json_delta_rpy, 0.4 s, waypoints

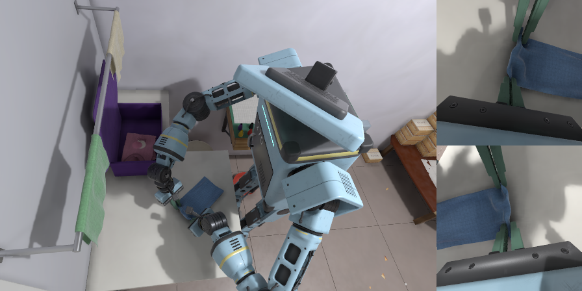R 402 78 33, -32 31 -89, 74 68 -2, 9. L 334 154 33, 30 -34 -89, -73 -69 2, 2. Base. Camera 419 498 1139, -18 -54 -82, -98 12 13

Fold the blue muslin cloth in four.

{"right": {"position": {"x": -11.7, "y": -10.2, "z": 19.0}, "rotation": {"roll": 1.0, "pitch": -1.0, "yaw": 0.0}, "grip": 0.06}, "left": {"position": {"x": -11.2, "y": -11.2, "z": 19.0}, "rotation": {"roll": 1.0, "pitch": -1.2, "yaw": 0.0}}, "base": {"forward": 0.1, "left": 0.0, "turn_left": 0.0}}
